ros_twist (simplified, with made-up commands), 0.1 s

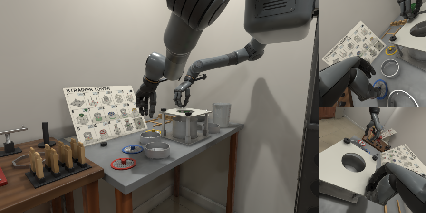R 506 -155 162, -1 -1 -100, 35 94 -2, 21, tips 17 28 123, 25 66 124, 6 65 124, -14 43 56. L 470 196 165, -2 2 -100, -94 35 2, 38, tips 17 -19 124, 26 -74 124, 6 -74 124, -13 -40 66. Base. Camera -35 775 312, 60 -79 -15, -80 -61 0

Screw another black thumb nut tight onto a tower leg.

right_twist: {linear: {x: 0.003, y: -0.004, z: 0.000}, angular: {x: -0.02, y: -0.01, z: -0.03}}
right_gripper: {position: 0.008}
right_thumb: {thumb_x: -0.005, thumb_y: -0.051, thumb_z: 0.010}
right_index: {index_x: 0.000, index_y: 0.025, index_z: 0.005}
right_middle: {middle_x: 0.000, middle_y: 0.025, middle_z: 0.005}
right_ring: {ring_x: 0.000, ring_y: 0.000, ring_z: 0.000}
left_twist: {linear: {x: 0.000, y: 0.000, z: 0.000}, angular: {x: 0.00, y: 0.00, z: 0.00}}
left_gripper: {position: 0.038}
left_thumb: {thumb_x: 0.000, thumb_y: 0.000, thumb_z: 0.000}
left_index: {index_x: 0.000, index_y: 0.000, index_z: 0.000}
left_middle: {middle_x: 0.000, middle_y: 0.000, middle_z: 0.000}
left_ring: {ring_x: 0.000, ring_y: 0.000, ring_z: 0.000}
cmd_vel: {linear: {x: 0.000, y: 0.000}, angular: {z: 0.00}}
